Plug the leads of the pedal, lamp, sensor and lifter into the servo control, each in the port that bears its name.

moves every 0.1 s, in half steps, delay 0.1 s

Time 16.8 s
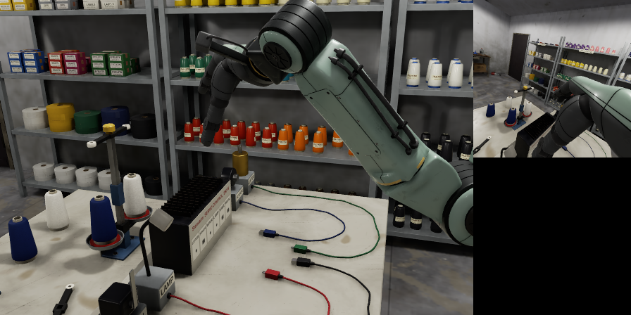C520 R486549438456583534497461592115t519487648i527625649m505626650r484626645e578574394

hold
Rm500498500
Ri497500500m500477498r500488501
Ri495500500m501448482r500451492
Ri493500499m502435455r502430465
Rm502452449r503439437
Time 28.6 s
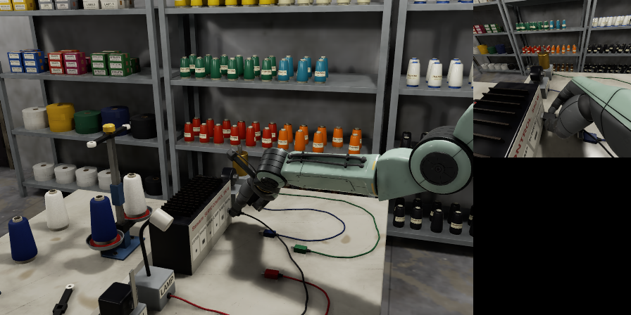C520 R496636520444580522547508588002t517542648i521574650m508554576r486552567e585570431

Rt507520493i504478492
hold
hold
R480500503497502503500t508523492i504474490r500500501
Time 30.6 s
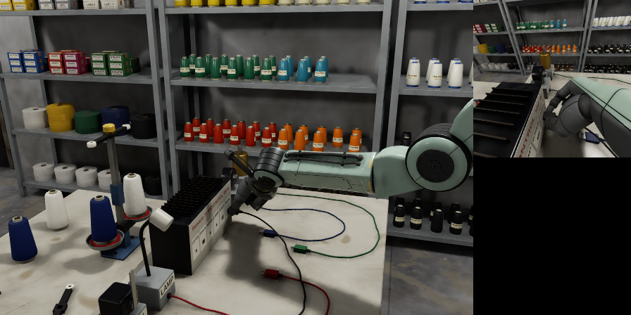C520 R494636520444580522542504591002t517544648i522574650m508554576r486552567e586572430

Rt503505499i501493498
Rt502503500i501495499r500500501
Rt502501500i501496500m500499503r501499503
Rt501502499i500496499m500499504r501498504
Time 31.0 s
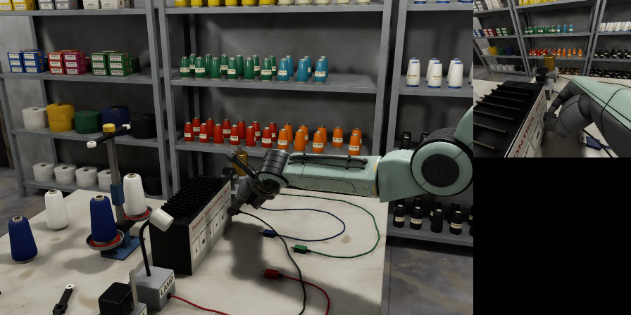C520 R495636520444580522539502592004t518542648i521575650m508554576r486552567e587572430

Rm500499505r500498504
Rt500502499i500498499m500500501r500500501
Rt500501500i500501500m500500498r499502497
Rt500500501
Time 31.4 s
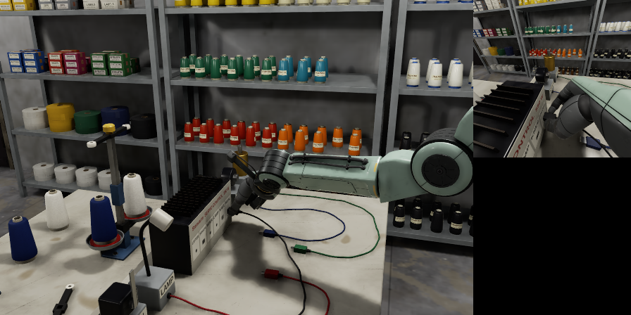C520 R495636520444580522539502592004t518541648i521575650m508553580r486550571e587572430

Rt500499500i500501500m500500498r500501498
Ri500501500m500501498
Rt500498500i500501500
R504492499i500502500
R514478494t501497500i500501500m500499502r500499502
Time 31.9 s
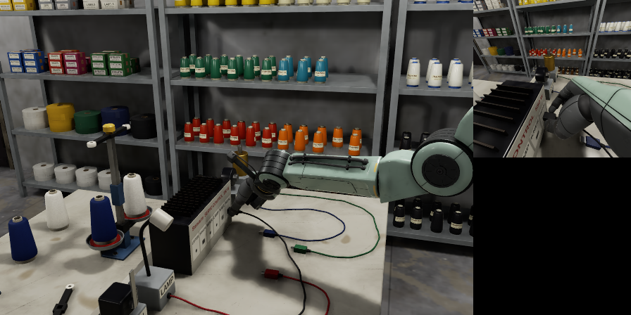C520 R495636520444580522539502592007t517540648i521577650m508554576r486552568e587572430

R525468483t501497500i499499500m500499507r500498505
R536462466501502499500t501498500m500498509r500499506
R541468447r500499507
R539484429501504501500m499501504r500499506
